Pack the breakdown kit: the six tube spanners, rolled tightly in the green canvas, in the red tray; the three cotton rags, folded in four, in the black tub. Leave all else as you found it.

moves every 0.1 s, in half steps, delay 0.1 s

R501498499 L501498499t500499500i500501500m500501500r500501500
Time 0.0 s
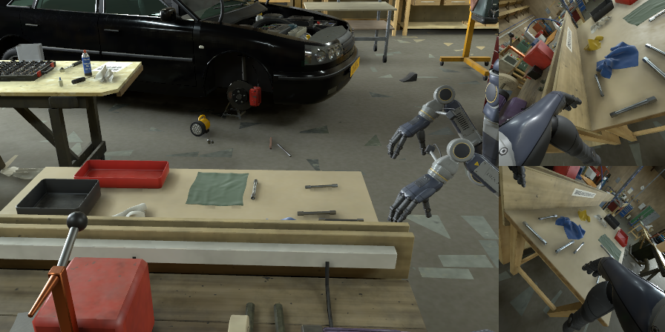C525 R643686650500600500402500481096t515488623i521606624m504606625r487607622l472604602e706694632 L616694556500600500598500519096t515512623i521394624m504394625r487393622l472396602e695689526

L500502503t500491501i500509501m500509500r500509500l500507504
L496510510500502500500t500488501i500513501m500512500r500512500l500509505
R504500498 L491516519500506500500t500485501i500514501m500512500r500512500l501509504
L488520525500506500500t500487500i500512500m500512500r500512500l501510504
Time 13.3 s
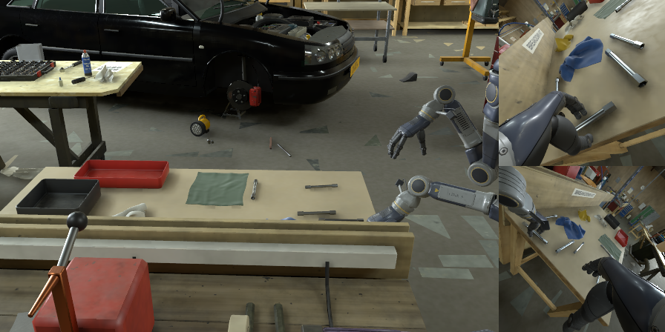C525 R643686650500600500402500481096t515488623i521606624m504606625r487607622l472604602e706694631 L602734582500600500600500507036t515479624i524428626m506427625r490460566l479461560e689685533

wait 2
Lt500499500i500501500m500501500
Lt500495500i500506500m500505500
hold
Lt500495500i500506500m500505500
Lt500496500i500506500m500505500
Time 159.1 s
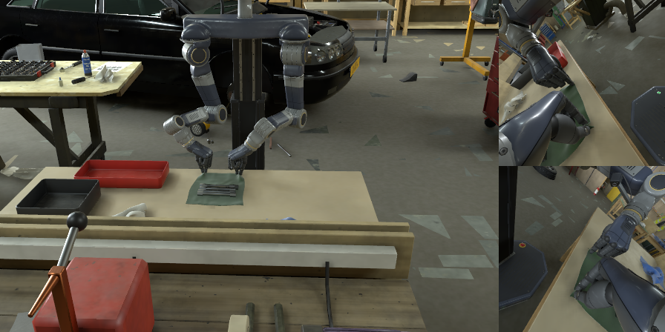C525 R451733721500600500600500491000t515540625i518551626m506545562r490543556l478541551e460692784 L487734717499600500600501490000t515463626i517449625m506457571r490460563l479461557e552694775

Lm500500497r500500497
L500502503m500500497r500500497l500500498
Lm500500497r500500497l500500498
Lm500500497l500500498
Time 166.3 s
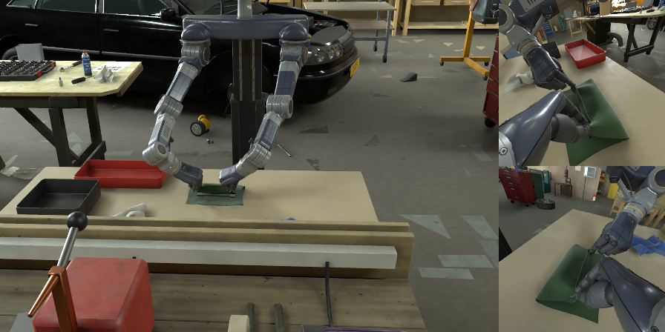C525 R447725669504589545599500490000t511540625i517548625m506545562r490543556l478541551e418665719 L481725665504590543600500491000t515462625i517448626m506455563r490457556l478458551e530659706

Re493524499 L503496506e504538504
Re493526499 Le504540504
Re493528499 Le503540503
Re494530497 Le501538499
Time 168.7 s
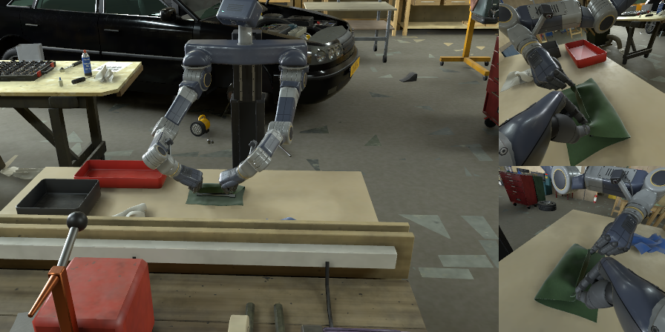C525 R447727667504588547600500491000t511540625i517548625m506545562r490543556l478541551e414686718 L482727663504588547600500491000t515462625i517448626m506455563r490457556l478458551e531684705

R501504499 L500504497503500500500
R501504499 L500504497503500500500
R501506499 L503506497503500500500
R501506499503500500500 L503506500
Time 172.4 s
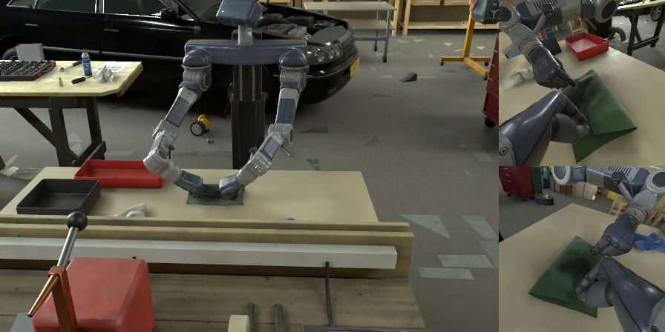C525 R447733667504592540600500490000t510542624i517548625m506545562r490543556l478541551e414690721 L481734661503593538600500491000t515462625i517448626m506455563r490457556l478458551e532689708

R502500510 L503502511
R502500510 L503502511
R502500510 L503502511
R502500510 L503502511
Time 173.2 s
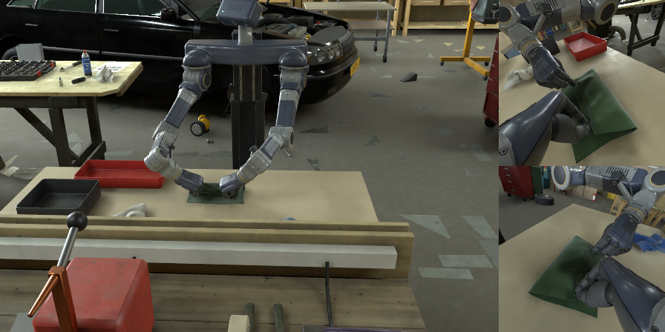C525 R447733669504592540600500490000t510542624i517548625m506545562r490543556l478541551e413693724 L482734664504593537600500491000t515462625i517448626m506455563r490457556l478458551e532693711

R502502507
L503502508
R502500504
hold
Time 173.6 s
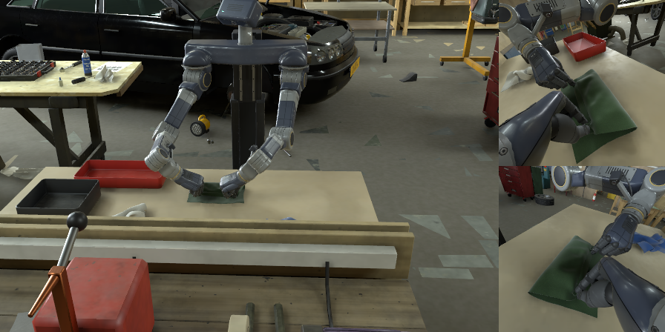C525 R447733670504592540600500490000t510542624i517548625m506545562r490543556l478541551e413693724 L482734665504593537600500491000t515462625i517448626m506455563r490457556l478458551e533694711

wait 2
R500500503t508527488i505476487m500500501r500499501l500500501 L501500501t503469487i505527486m500500501
R501498501t507511495i502492496m500499505r500499502l500500503 L501498501t502485494i502512494m500501505r500502504l501502502
R500498500t506493499i498514501m500498508r500499505l501498507 L501498501t500503498i499494499m500499507r500504506l501502506
R500498500t505486500i497518501m500500506r500498506l500498504 L500496500t500510499i498488499m500501509r500502505l501502508
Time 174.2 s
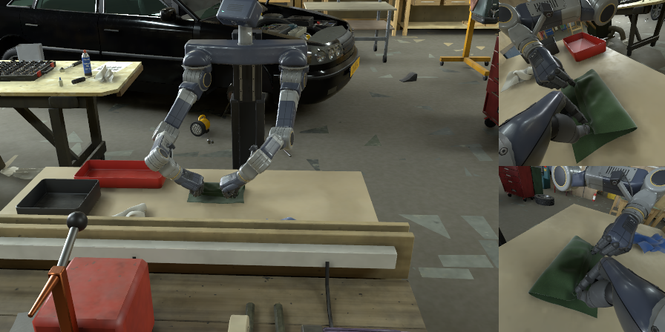C525 R447733670504591540600500490000t510541624i518549625m506544566r490542558l478541553e413693724 L482733665504593537600500491000t515461625i516446626m506456566r490458558l479460552e532693711

R500496500t506485500i496518500m500500506r500499504l500499502 Lt501512499i499487499m500502505l500501506
Rt502490501i497513500m500500502l500500502 L500496500t500509500i499490500m500501504r500500502l500500503
R503496500t500497501i499504500m500500502r500500502 L501494499t500503500i500497500r500500502
R503496500i500499500m500500502 Lr500500502
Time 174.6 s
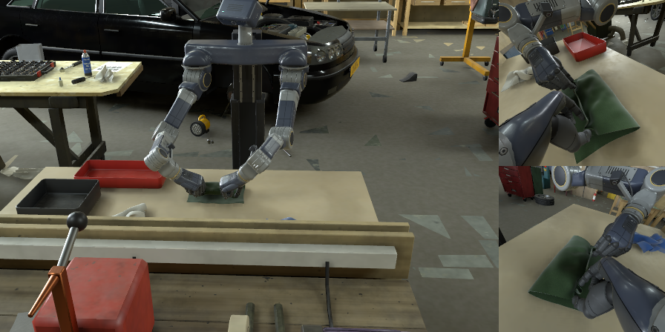C525 R447733669504591540600500490014t515527624i515569625m507544572r490541563l478540557e413693724 L482733664504593537600499491012t515473624i515433625m507457574r490460563l479461559e532692710

Rt500502500i501497500r500500502l501500501 Lt500494500i500502500r500500502
R501498501r500500502l501500501 Lt501487497i501509498m500500497r500499500l500500498
Ri500498500 Lt502481494i502516495r500500497l501500497
Rr500499501 Lm500500497
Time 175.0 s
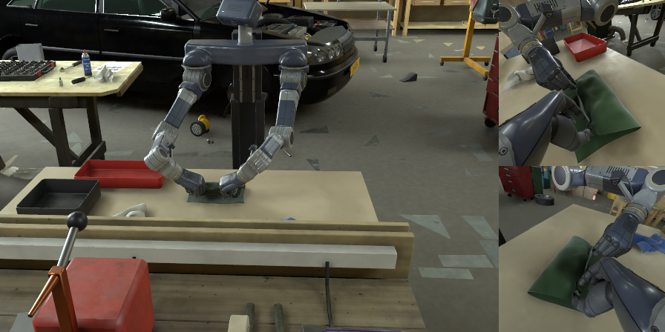C525 R447733669504591540600500490012t515528625i515566625m507543574r490541565l479539559e413692723 L482733664504593537600500491001t515464623i516439624m507457572r490459564l479461558e532692710

Lt499511503i499492503m500500502r500500502l500500502
Lt499515504i498489504l500500502
Lt499516504i498489503r500500502
Lt500505501i500497500r500500501l500500501
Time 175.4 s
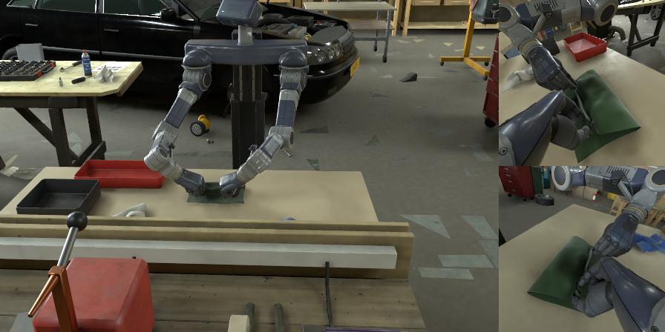C525 R447733669504592540600500490011t515528624i515565625m507543574r490540566l479540559e413692723 L482733664504593537600500491009t515471624i515435626m507457573r490460565l479461559e532692710

Lt500499500i500501500
hold
Li500501500
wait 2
R499492501496500502500 L504492501497500500500
R496486499493500502500 L508486497493500502500
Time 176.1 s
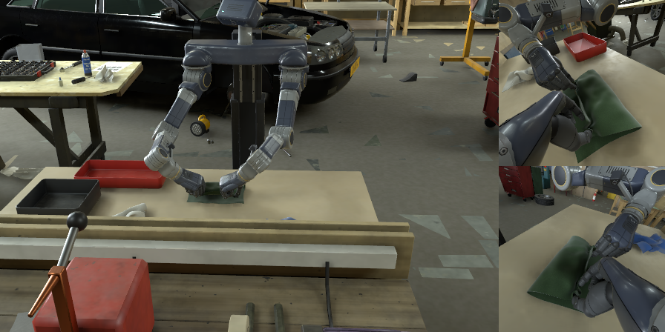C525 R447732669504592540600500490011t515528624i515565625m507543574r490540566l479540559e413692724 L482733664504593537600500491011t515472625i515435626m507457574r490460566l478461560e532693710

R493480496487500502500 L510480493490500502500
R493476493485500502500 L510478493487500502500
R494476497482502502500 L514478494487498502500
R493476502483506504500e481508521 L517478496486494501500
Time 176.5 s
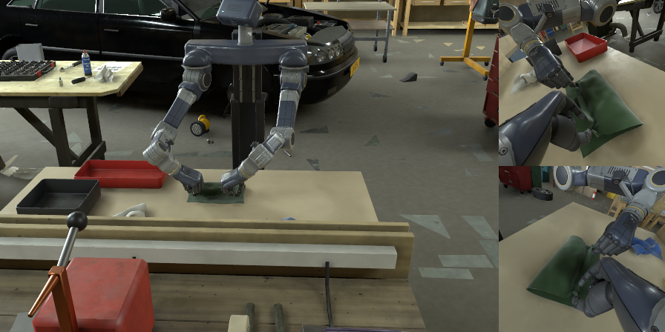C525 R445728667503595531600501490011t515528624i515565625m507543574r490540566l479540559e410694726 L483728662503596529600500491011t515472625i515435626m507457574r490460566l478461560e534694712

R492478506483514504500 L517476502484488499500
R493478510485520505500 L517478508484480499500
R495478514485522505500 L519480509484478499500
R496478516486524503500 L520480511486478498500
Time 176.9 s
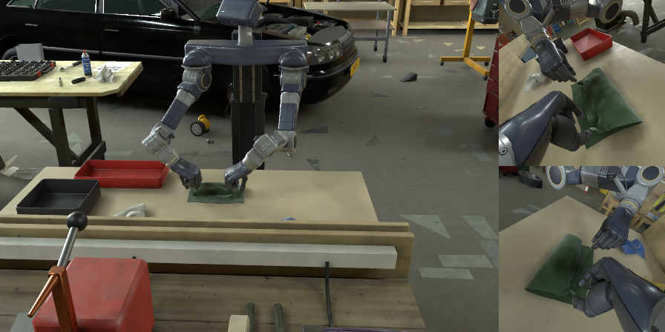C525 R443724668502598518598502479011t515528624i515565625m507543574r490540566l479540559e407698734 L487724661500598518600499502011t515472625i515435626m507457574r490460566l478461560e537702717

R495480514486524503500 L522480512486478498500
R495480514486522503500 L520480511486478498500
R496482513486520503500 L517480511487480499500
R496482513487518505500 L515482511487482499500
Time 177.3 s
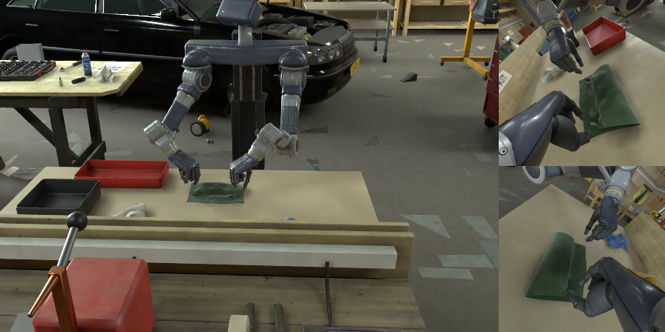C525 R442720670502600507592501462011t515528624i515565625m507543574r490540566l479540559e407704742 L491720663500600507598499519011t515472625i515435626m507457574r490460566l478461560e540707724

R498486511492514503500 L513488509490486499500
R499492507494510503500 L510492507494492500500
R500496503 L506496503497496500500
hold
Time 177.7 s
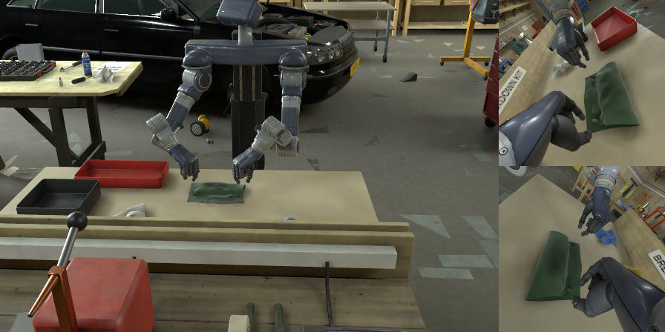C525 R441717672500600500588501453011t515528624i515565625m507543574r490540566l479540559e407706745 L493717664499600500596501528011t515472625i515435626m507457574r490460566l478461560e540710727

R501498501500500500500
hold
hold
Lt500504501i500494501m499500504r500500501
Lt500516502i500481502m499497520r499502514l501502505
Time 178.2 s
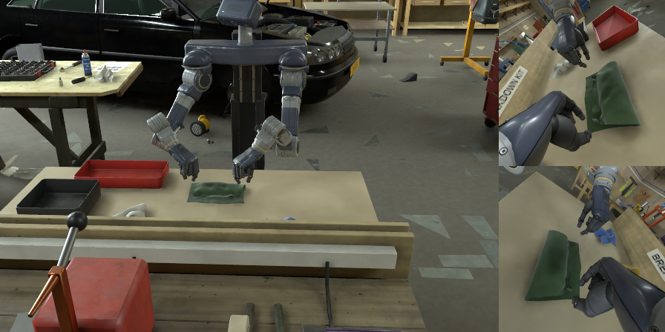C525 R441717672500600501588501453011t515528624i515565625m507543574r490540566l479540559e407706745 L493717664500600500596500528011t515472625i515435626m507457574r490460566l478461560e540710727

Lt500528501i501473501m497477542r498490539l501500525
Lt500532498i502470498m497445544r495455553l497476545
Lt500525496i506478496m499448528r498433538l492441538
Lm501466508r500453516l492438515
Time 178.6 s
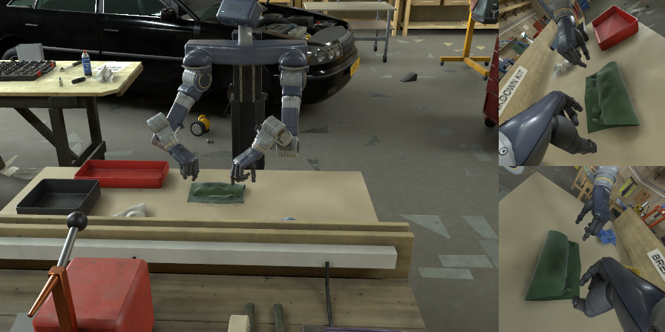C525 R441717672500600501588501453011t515528624i515565625m507543574r490540566l479540559e407706745 L493717664500600500596500528077t515503625i517402626m503420623r487435618l478450600e540710727

Lm501484500r502479500l496464497
Lm500491500r500491498l500486494
Ll500494497
L500498503500498500500l500496498
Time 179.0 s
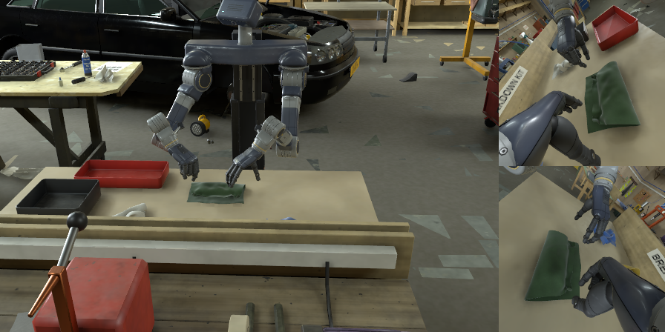C525 R441717672500600501588501453011t515528624i515565625m507543574r490540566l479540559e407706745 L493717664500600500596500528096t515512623i521399626m504394626r488396622l472398604e540710727

R494498503500504500500 L495498506500492500500
R487496502500506500500 L488498510500484500500
R480496504500508500500 L482498513500474500500
R476494502500510500500 L477498517500468500500
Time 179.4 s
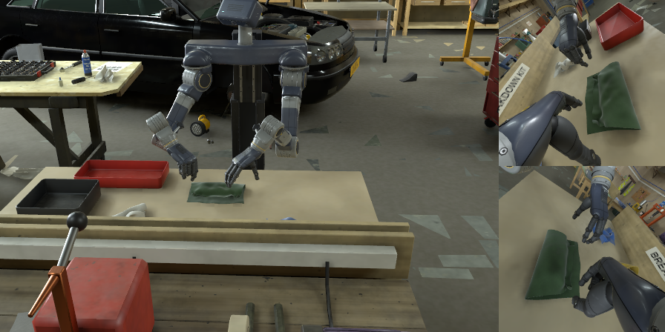C525 R439717672500600501587501450011t515528624i515565625m507543574r490540566l479540559e407706746 L491717665499600501593500537096t515512623i521399626m504394626r487394622l471396602e539711730

R475494501499512499500 L475498518499468499500
R475494501497512500500 L474496517499468499500
R473494502499510501500 L474498517500466500500
R473492502500510500500 L475498518500466500500
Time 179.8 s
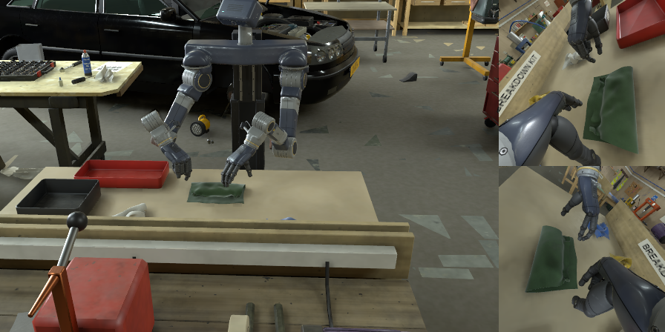C525 R433716672500600500582500443011t515528624i515565625m507543574r490540566l479540559e406707748 L485717669500600500581500559096t515512623i521399626m504394626r487394622l471396602e537713734

R475492501500512500500 L475498518500468500500
R476494502500512500500 L475496518500468500500
R476494502500510500500 L477498517500466500500
R476494502500510500500 L477500517500466500500
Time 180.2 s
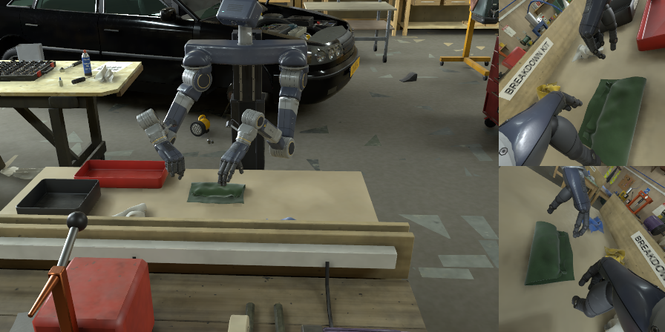C525 R427715672500600500577500436011t515528624i515565625m507543574r490540566l479540559e405706749 L480716672500600500564500577096t515512623i521399626m504394626r487394622l472396602e534714737

R476492502500512500500e489494506 L477500519499468499500
R478492504500510500500 L477502519499468499500
R479492505499508501500 L478506521500466500500
R479492505499508501500 L480508519500466500500
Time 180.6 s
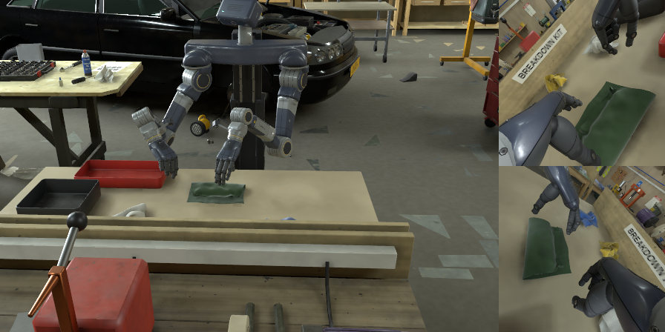C525 R422713672501600500572499430011t515528624i515565625m507543574r490540566l479540559e404706751 L474717676501600500542500591096t515512623i521399626m504394626r487394622l472396602e531714739

R480492506500508500500 L481508518500468500500
R480490506500506500500 L481510518500468500500
R483490506500506500500 L482516516500470500500
R486492506500506500500 L486520515500476500500
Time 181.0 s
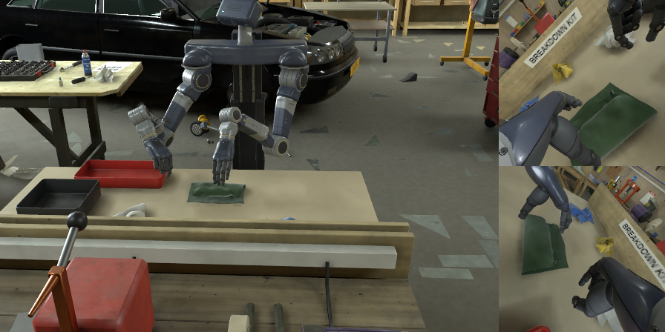C525 R417712673500600500568499427011t515528624i515565625m507543574r490540566l479540559e403706751 L470720679500600500518500598096t515512623i521399626m504394626r487394622l472396602e527714741

R493496505 L493528510499486501500
L497534506
L500530503500500500500
L501520501
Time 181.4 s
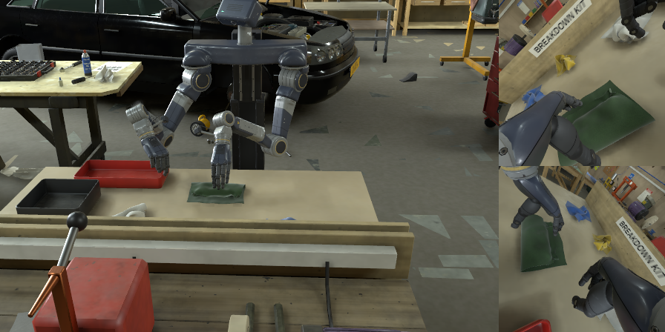C525 R415711673501600500566499425011t515528624i515565625m507543574r490540566l479540559e402706752 L468726681500600500509500600096t515512623i521399626m504394626r487394622l472396602e528715743

R501498501
hold
hold
hold
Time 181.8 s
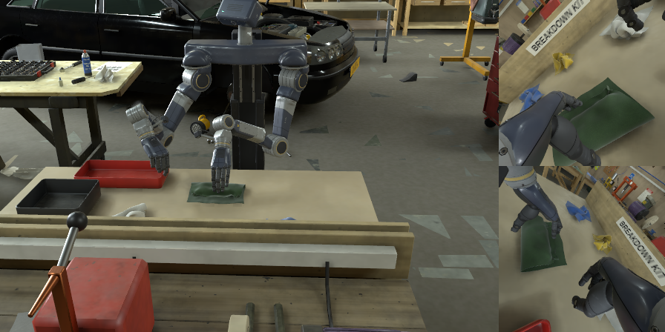C525 R415711673501600500566499425011t515528624i515565625m507543574r490540566l479540559e402705752 L468728681500600500509500600096t515512623i521399626m504394626r487394622l472396602e528715743

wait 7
L501502501
L501506501497500500500
L503510503
L502510504496500502500
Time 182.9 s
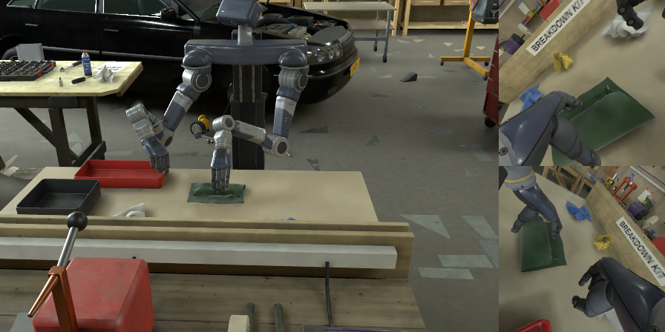C525 R415711673501600500566499425011t515528624i515565625m507543574r490540566l479540559e402705752 L468729681500600499509501600096t515512623i521398626m504394626r487394622l472396602e529716744

L501510501
L501512501497500500500
L501512501497500500500
L501510501496500502500
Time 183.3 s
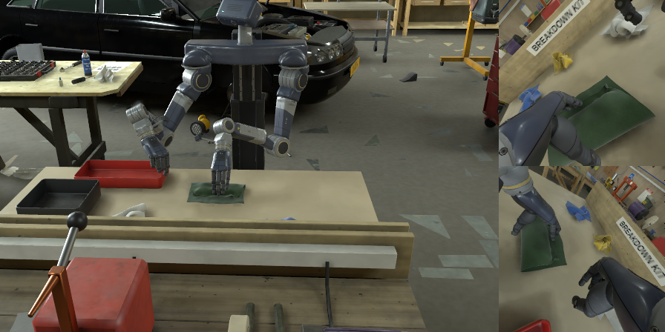C525 R415711673501600500566499425011t515528624i515565625m507543574r490540566l479540559e402705752 L468732681500600497509503600096t515512623i521398626m504394626r487394622l472396602e531717746

L501506501
hold
L503500503
hold
L501500501
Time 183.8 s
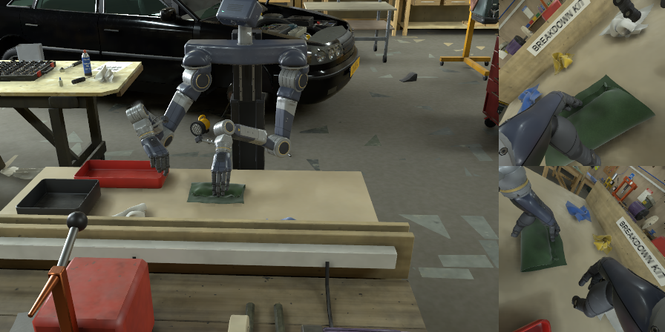C525 R415711673501600500566499425011t515528624i515565625m507543574r490540566l479540559e402705752 L468733681499600495509505599096t515512623i521398625m504394626r487394622l472396602e531717747

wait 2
L503498503t500488502i500504500m500507500r500507500l501505503
L503498506499500499500t500483502i500510500m500512500r500512500l501509505
L502498507r500512500l501509504
L502498507t500496500i500505498m500511500r500511500l500509504
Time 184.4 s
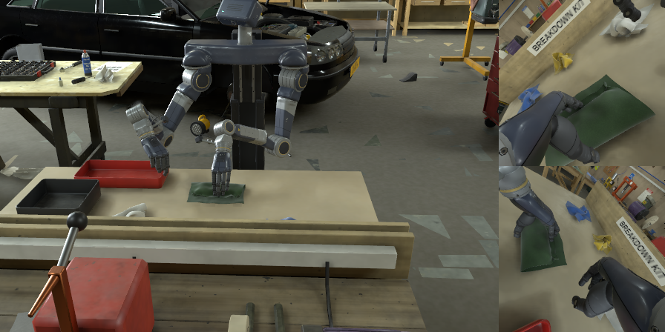C525 R415711673501600500566499425011t515528624i515565625m507543574r490540566l479540559e402705752 L468733681500600495509505599079t515499625i521406627m504403626r487403622l472403606e531717747

L503500506t500497500i500501499m500504500r500505500l500501501
L502500507i500505500m500504500r500503500l500503501
L502498507t500496500i500503500m500500499r500503500l500504501
L503500508t501488500i500507500m500503499
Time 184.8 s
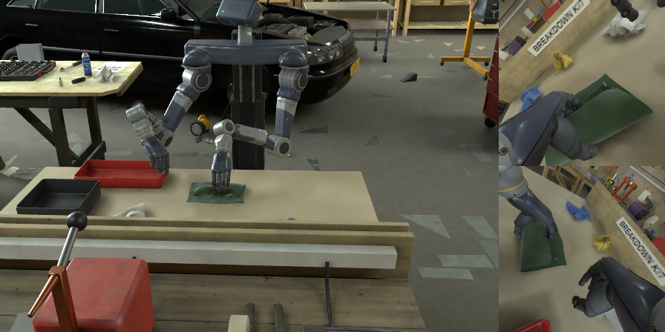C525 R415711673501600500566499425011t515528624i515565625m507543574r490540566l479540559e402705752 L468733682500600495509505599073t515497625i521408625m504408626r487410622l473410609e532717747

Lt501479499i500511500m500506499r500503500l499500500
L503498506t501477498i500513500m500507500r500504500l499499499
L502498507t501484498m500507500r500506500l500501499
L502498507t500492499i500510500m500507500r500508500l500505499
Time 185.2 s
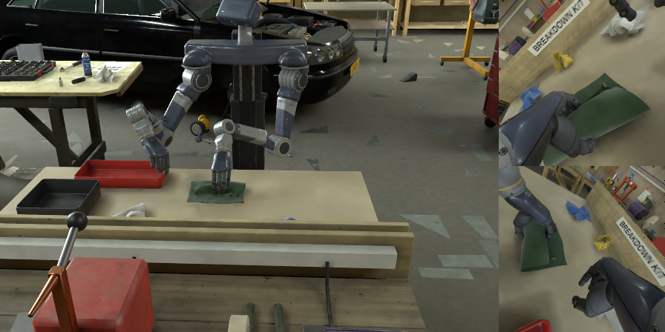C525 R415711673501600500566499425011t515528624i515565625m507543574r490540566l479540559e402705752 L468733683500600495509505599051t515481624i521415625m504414625r487414621l473416611e532718748

Lt500497500r500508500l499505498
Lt500499500i500507500r500507500l499504498
Lt500499500m500503500
Lt500498500i500504500l500501500
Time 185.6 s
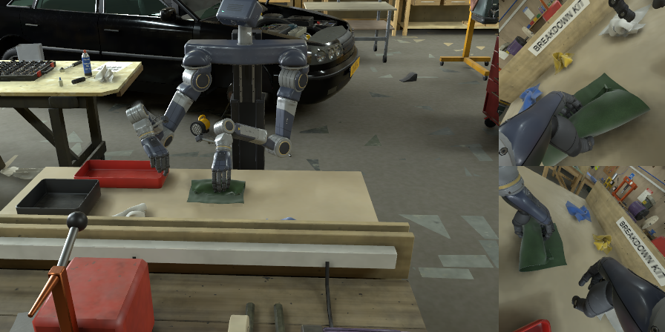C525 R415711673501600500566499425011t515528624i515565625m507543574r490540566l479540559e402705752 L468733684500600495509505599050t515484624i521418625m504418625r487421622l472422609e532718748

Lt500498500r500504500
Lt500498500
Lr500501500l500501500
L501500501r500501500
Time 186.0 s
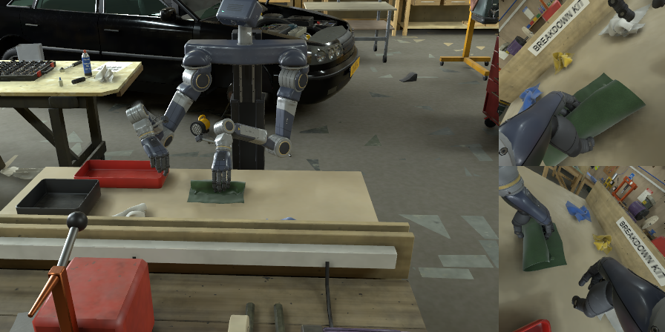C525 R415711673501600500566499425011t515528624i515565625m507543574r490540566l479540559e402705752 L468733684500600495509505599050t515485625i521420625m504419625r487424622l472422609e532718748

Lt500499500
hold
hold
hold
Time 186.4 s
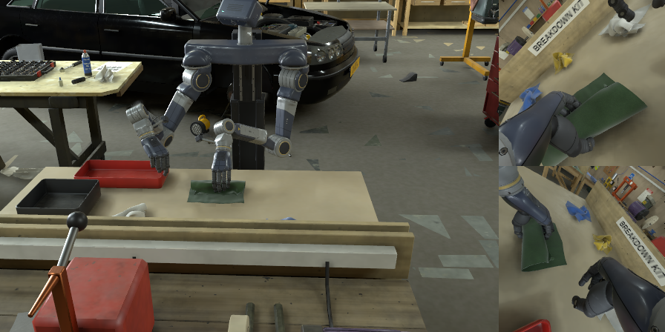C525 R415711673501600500566499425011t515528624i515565625m507543574r490540566l479540559e402705752 L468733684500600495509505599050t515485625i521420625m504419625r487424622l472423609e532718748

hold
hold
hold
hold
hold
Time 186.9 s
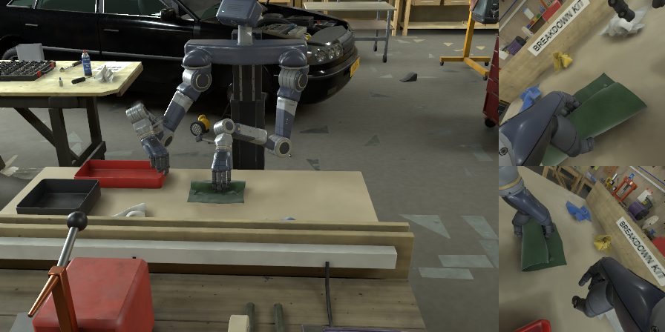C525 R415711673501600500566499425011t515528624i515565625m507543574r490540566l479540559e402705752 L468733684500600495509505599050t515485625i521420625m504419625r487424622l472423609e532718748

hold
hold
Lt500499500
hold
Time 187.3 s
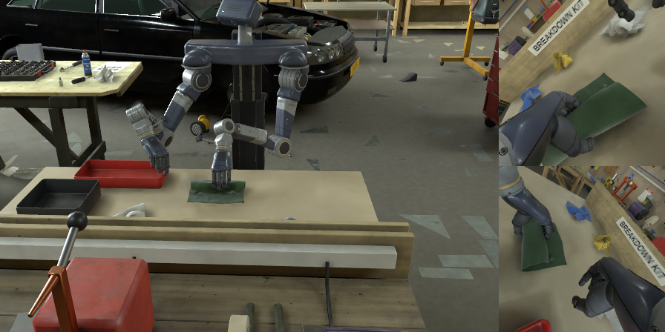C525 R415711673501600500566499425011t515528624i515565625m507543574r490540566l479540559e402705752 L468733684500600495509505599050t515485625i521420625m504419625r487424622l472423609e532718748

hold
hold
hold
hold
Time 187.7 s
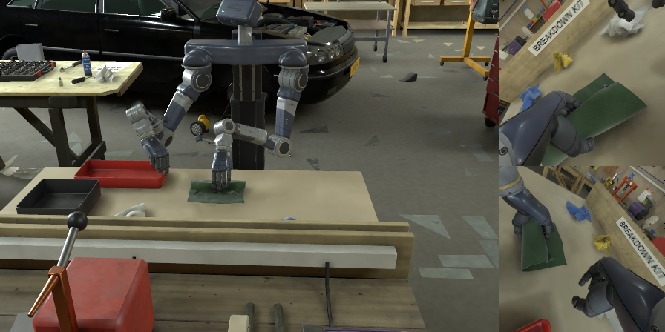C525 R415711673501600500566499425011t515528624i515565625m507543574r490540566l479540559e402705752 L468733684500600495509505599050t515486625i521420625m504419625r487424622l472423609e532718748

hold
hold
hold
hold
